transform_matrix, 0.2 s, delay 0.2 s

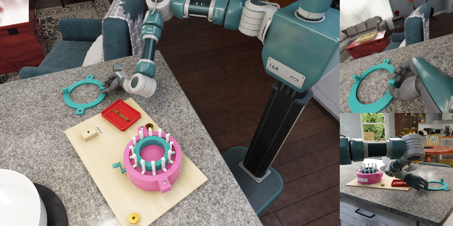R 529 -465 31, 64 -48 -60, -60 -80 0, 19, tips 15 30 125, 24 64 125, 7 64 125, -10 40 66, -21 39 60. Base. Camera 785 282 721, -41 -52 -75, -78 62 -1
matrix: 0.478 -0.599 0.642 0.529 -0.360 -0.801 -0.478 -0.465 0.801 -0.003 -0.599 0.031; gripper: 0.019; thumb: 0.015 0.030 0.125; index: 0.024 0.064 0.125; middle: 0.007 0.064 0.125; ring: -0.010 0.040 0.066; little: -0.021 0.039 0.060
base: 0.000 0.000 0.000

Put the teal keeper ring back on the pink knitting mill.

matrix: 0.479 -0.598 0.643 0.533 -0.360 -0.801 -0.477 -0.468 0.801 -0.003 -0.599 0.027; thumb: 0.015 0.031 0.124; index: 0.024 0.064 0.126; ring: -0.011 0.040 0.066
